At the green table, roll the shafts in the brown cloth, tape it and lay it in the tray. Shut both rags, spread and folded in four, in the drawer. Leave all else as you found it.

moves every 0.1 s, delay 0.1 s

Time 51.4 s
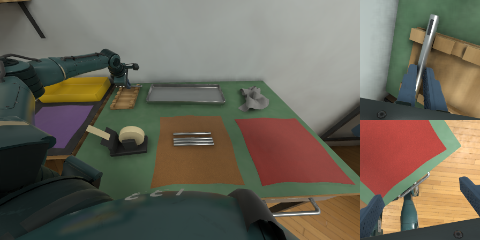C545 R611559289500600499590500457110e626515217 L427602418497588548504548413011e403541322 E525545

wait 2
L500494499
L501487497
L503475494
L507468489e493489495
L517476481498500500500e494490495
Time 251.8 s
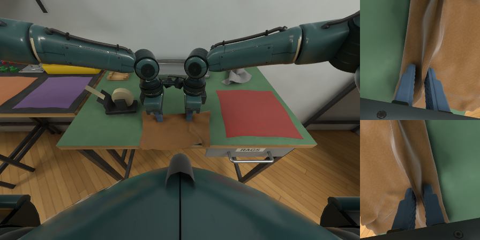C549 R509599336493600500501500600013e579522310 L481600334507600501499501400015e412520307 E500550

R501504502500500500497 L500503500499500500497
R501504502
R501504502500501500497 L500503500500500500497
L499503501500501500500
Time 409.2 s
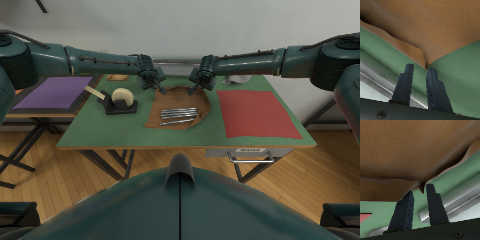C550 R526602390502579562411473538020e579533311 L470603391500579562411529464020e418531311 E500550

hold
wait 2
R500496497499500501500 L500496497499499499500
R500491494498501502503 L501491494498499499503
R500483489496502502500 L501483488496498498500
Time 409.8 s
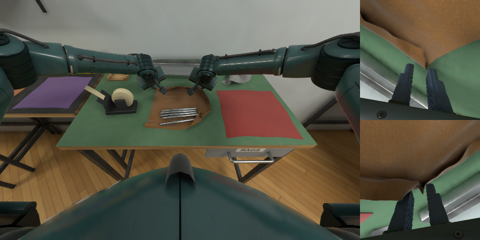C550 R526600389501580561412472538021e580532311 L470601390500580560412529463023e417530311 E500550

R500478484494502502504 L500479483494496497500
R501480483492506504500 L500481481492493496500
R501487484491511505504 L501487481491489495506
R500492485490513506500 L500491481490487494500
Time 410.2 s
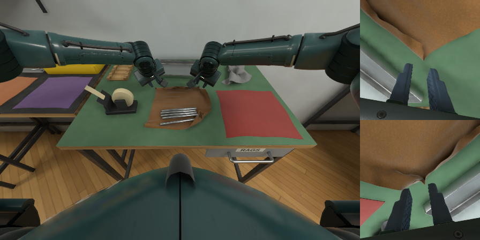C549 R527593382502586552418472549029e583527309 L470593382499586552418529450029e414525309 E500550

R500492484490513506503 L500492479490487494503
R501492484490514505500 L501493478490487495500
R500492483490514505504e499493499 L501493478490487495504e500492498
R500493483490513506500e500494499 L501493478490487494500
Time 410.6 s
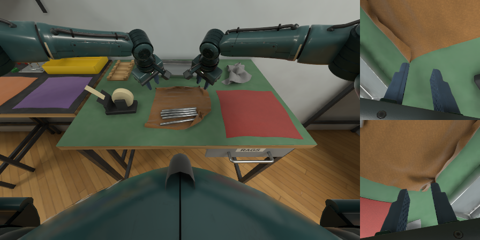C550 R526589375503592538432474569036e583525309 L471590373498592538432527431036e413523308 E500550

R500493483491513506503 L501492478490487494503
R500493483491514506500 L501494478490487495500
R500494482490514505505 L501495478491487495505
R500496482491514504500 L501496477491486496500
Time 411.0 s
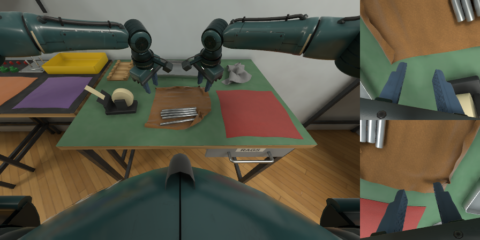C550 R526586367501597524450479584044e584524308 L471587363499597524450521416044e411521306 E500550

R500497481492515503505 L501497477492485497505
R500499479493516502500 L501499477493485498500
R500500479493516502505 L501500476493485498505e497495497
R500501479493516502500 L501501476493485498500e497495497
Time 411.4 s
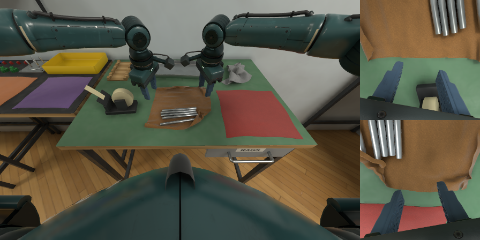C550 R526586359501599513472488595054e586523307 L471586353499599513471512405054e410520305 E500550

R500501479493515502504 L502502476493485498504
R499501479493515501500e503497498 L501502477493485498500
R499501481493514501500e504496497 L501501479493486499500
R500501486495511501500 L501501484495490499500
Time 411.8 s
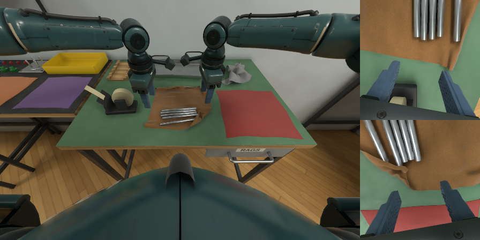C550 R526586350500600503495497600058e587522306 L472587343500600503493503400058e408519304 E500550

R501501491497507501500 L501501489497494499500
R500501496
L500500499499499500503
hold
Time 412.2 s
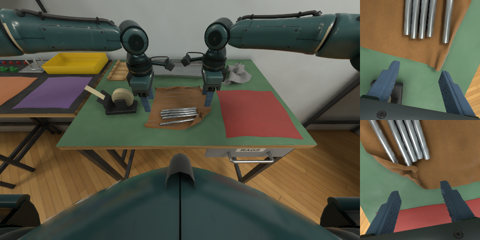C550 R526586347499600500501500600058e588523306 L472587340500600500499500400061e407519304 E500550

R500500500
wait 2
R499500498 L499501497
R498501495 L499502493
R497502490 L497504488
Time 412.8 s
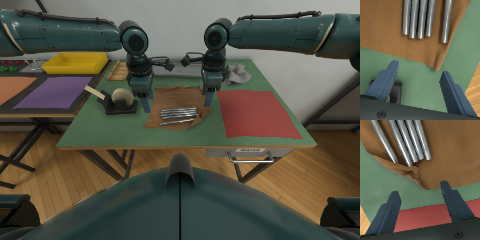C550 R525587346499600500501500600058e588523306 L472587339500600500499500400061e407519304 E500550

R496503487 L496505484
R496503485500501499500 L496505483
R496503486 L497505483
R497502489 L497504487
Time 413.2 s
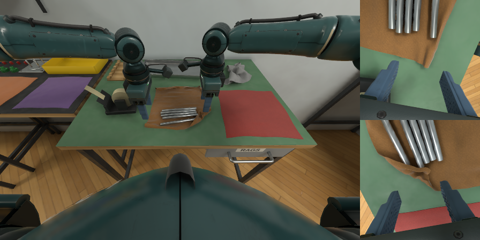C550 R524588340500600500502500600058e589522306 L470590332500600500499500400061e403520302 E500550

R498501493 L498503491
Le499496498
R499500499
hold
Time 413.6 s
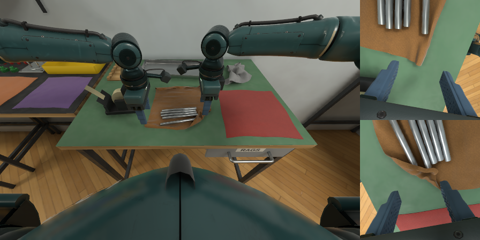C550 R523588338500600500502500600058e589522305 L470590329500600500499500400061e402519301 E500550

hold
R500502502499499500500 L500502500500500500496
R500505504499499500491 L500505499500500500487
R500509507500498500500 L500508499500499500500
R500512509500498500485 L500511498500498500477
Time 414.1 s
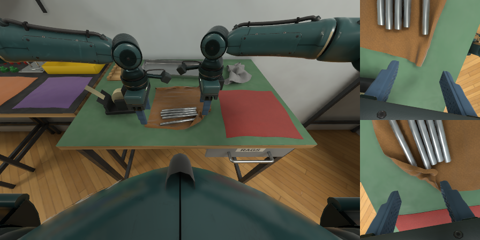C550 R523589340500600500501500600050e588524306 L470592329500600500499500400061e402520301 E500550

R500514510500498500500e496505503 L501513498500498500500
R500515510500497500493e495504503 L501513499500498500483
R500515510 L500514499500498500500
R500516508500498500500 L500515499501498500500
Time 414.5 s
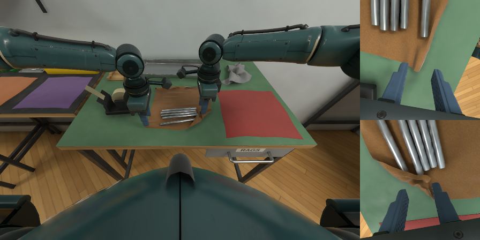C550 R523596344500600499497501600033e586527308 L470597328500600500502500400032e403522302 E500550

R500516505 L500516499
R500515502 L500515500
R500511501 L500512500
R500507500 L500508501
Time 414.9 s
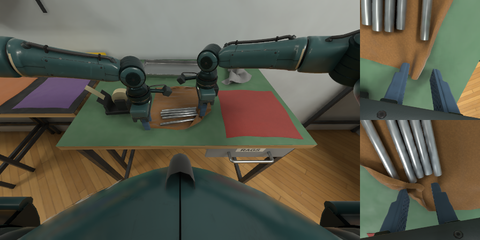C550 R523602346500600499495501600033e585530309 L470604328500600501504501400032e403525303 E500550

L500504500
hold
hold
hold
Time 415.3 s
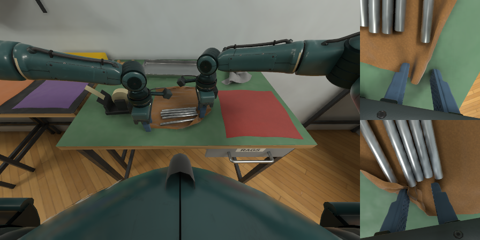C550 R523604346500600499495501600033e585531309 L470605328500600501504501400032e403526303 E500550

hold
hold
R500500500500500500467
hold
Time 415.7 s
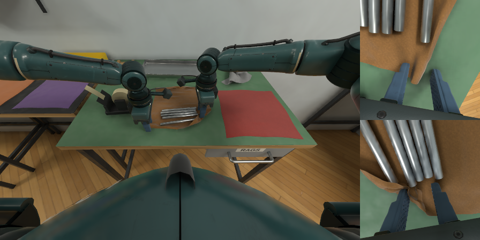C550 R523603346500600499495501600033e585530309 L470605328500600501504501400032e403526303 E500550

hold
hold
hold
hold
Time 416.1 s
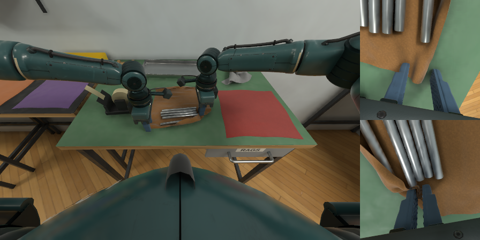C550 R523603346500600499495501600002e585530309 L470605328500600501504501400032e403526303 E500550

hold
hold
hold
hold
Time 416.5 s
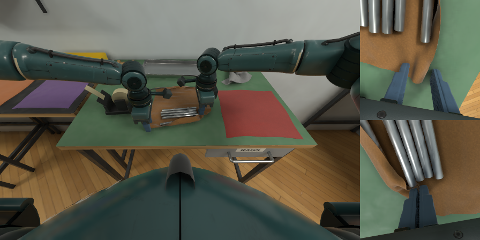C550 R523603346500600499495501600002e585530309 L470605328500600501504501400032e403526303 E500550

hold
L500501500
L500502500
L500503500
L500503500
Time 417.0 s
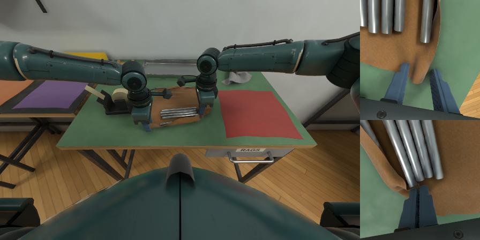C550 R523603346500600499495501600002e585530309 L470606328500600501504501400032e403526303 E500550

L500503500
hold
hold
L500503500499500500492
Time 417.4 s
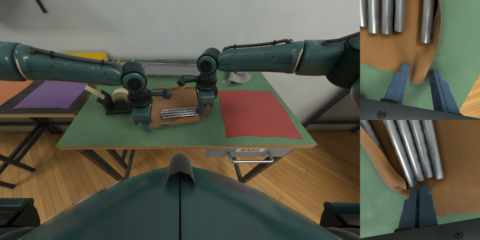C549 R523603346500600500495500600002e585531309 L470606328500600501504501400031e403526304 E500550

L500503501
L500502502499500500492
L500502502
L500503502499500500494
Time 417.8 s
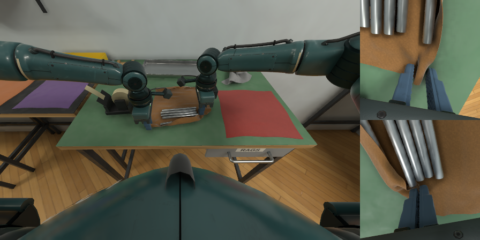C549 R523603346500600499495501600002e585531309 L470606329500600501504501400017e403526304 E500550

L500502502
L500502502500500500494
L500503502500500500494
L500503502
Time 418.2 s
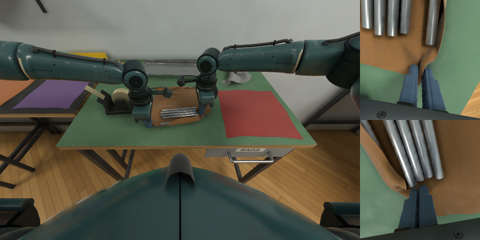C550 R523603346500600499495501600002e585531309 L470606330500600501504501400003e404527304 E500550

L499502502
L499502502
L500503501
L500503500
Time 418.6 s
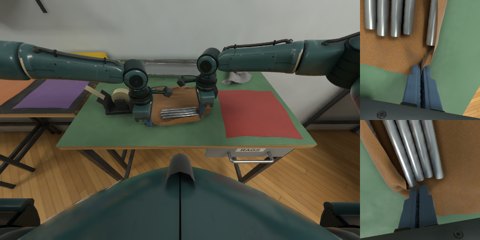C549 R523603346500600500495501600002e585531309 L470606331500600501504501400003e404527304 E500550

hold
hold
hold
R501500500500501500500 L500502500
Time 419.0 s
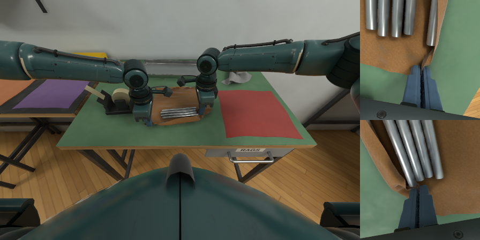C549 R523603346500600500495500600002e585531309 L470606331500600501504501400003e404527304 E500550

R501498500500502500500 L500501500
R502496500500504500500 L500500500
R502494499500505500500 L500498501
R503493498500506500500 L500496501
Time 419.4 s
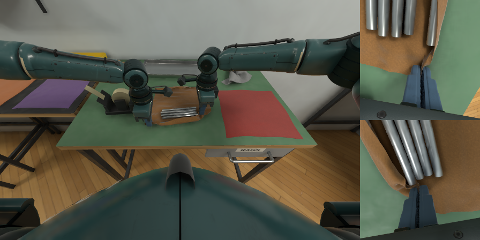C550 R524602345500600500500500600002e586530308 L470605331500600500504500400002e404527304 E500550

R503493498500506500500 L500495501
R503493499500507500500 L499496501
R503493499500507500500 L499496501
R503494498500507500500 L500495501499500500500
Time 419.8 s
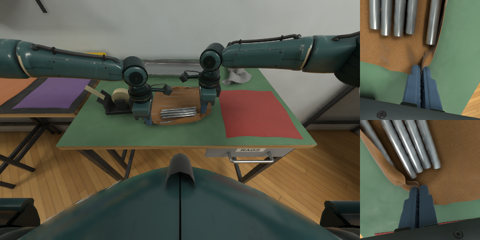C550 R525599345500600500509500600002e588528307 L470604331500600500504500400002e404526304 E500550

R504494497499508500500 L500495502
R504494497499509500500 L500496503498500500500
R504494497498509500500 L500496502498500500500
R505495497498509499500e502494498 L500496502498500500500
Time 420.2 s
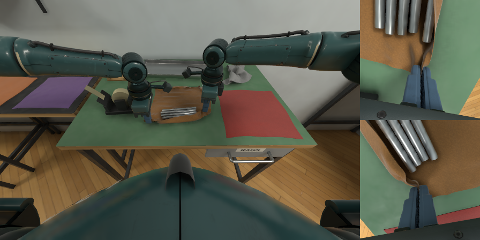C550 R527597344500600499522501598002e590527306 L470602332500600498504498400002e404526304 E500550

R505495497498510499500 L500495503498500500500
R505495497498510500500 L500495503498500500500
R505495497498510500500 L500496503498500500500
R505495497498509499500 L500496503498500500500
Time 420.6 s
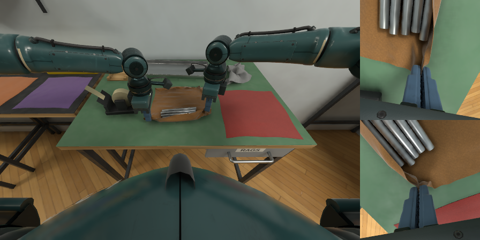C550 R529595342500600495536504593002e591525305 L470600333500600495504495400002e405525304 E500550

R504495497498508499500 L500496502
R503496497499506500500 L500497502499500500500
R502498498499504500500
hold
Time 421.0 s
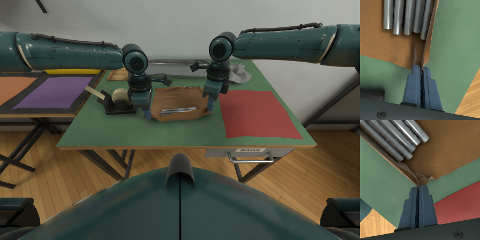C550 R530593341500600493545506589002e592525305 L470598335500600493504493400002e405525304 E500550

R501500500500501500500
hold
hold
hold
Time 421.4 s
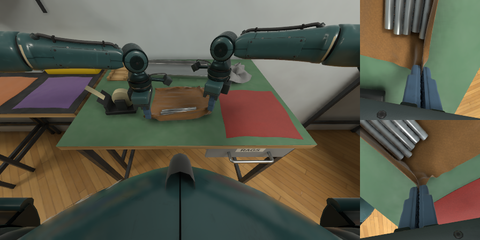C550 R531593341500600493546506588002e592525304 L470599335500600493504493400002e405525304 E500550

hold
R500500501 L500499500
R500499502 L500498501499500500500
R499499502499501500500 L500498502
R499498502499502500500 L499498503499500501500
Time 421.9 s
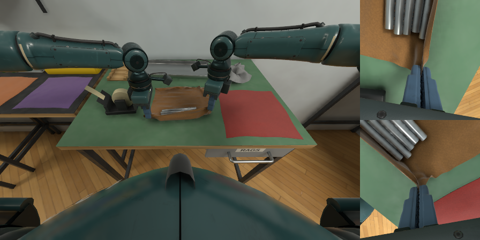C550 R530592341500600492547507588002e592525305 L470598335500600492504492400002e406525305 E500550

R500498503499502499500 L499497503
R501498504499502499500 L500496503499500500500
R500498503 L500496503
R500498503499501500500 L500497503498500500500
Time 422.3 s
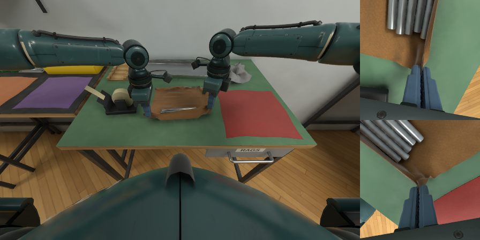C550 R530591343500600491549508587002e591525305 L470597336500600491504491400002e406525305 E500550

R500497504498502500500 L500497503
R500498504 L499497503499500500500
R500498503499502500500 L499496503499500500500
R500498503499502500500 L500496503
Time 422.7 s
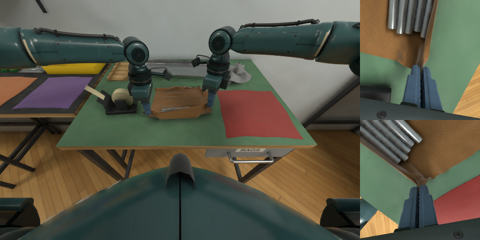C550 R530590344500599489551510585002e590525306 L470595338500599489504489401002e407525305 E500550

R500498503 L500497503499500500500
R500498503499501499500 L500497503498500500500
R500497504499502499500 L500497503
R500498504499502500500 L500497502499500500500
